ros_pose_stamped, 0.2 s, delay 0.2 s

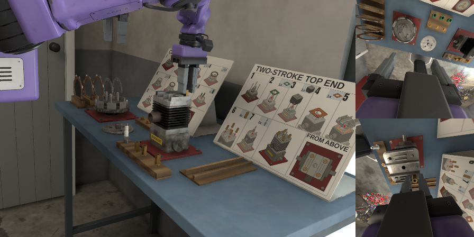R 540 -153 195, 0 0 -100, 100 1 0, 22. L 488 204 304, 0 0 -100, 0 -100 0, 94. Base. Camera -61 -867 371, 61 75 -28, 79 -61 8
right_pose: {position: {x: 0.5400, y: -0.1534, z: 0.1946}, orientation: {x: -0.705, y: -0.709, z: -0.001, w: 0.002}}
right_gripper: {position: 0.0221}
left_pose: {position: {x: 0.4878, y: 0.2035, z: 0.3037}, orientation: {x: 1.000, y: -0.001, z: 0.000, w: 0.001}}
left_gripper: {position: 0.0940}
base: {forward: 0.0000, left: 0.0000, turn_left: 0.000}

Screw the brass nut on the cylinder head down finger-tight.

right_pose: {position: {x: 0.5403, y: -0.1532, z: 0.1946}, orientation: {x: -0.227, y: -0.974, z: -0.001, w: 0.001}}
left_pose: {position: {x: 0.4878, y: 0.2033, z: 0.3039}, orientation: {x: 1.000, y: -0.001, z: 0.000, w: 0.000}}
base: {forward: -0.0001, left: 0.0000, turn_left: 0.000}
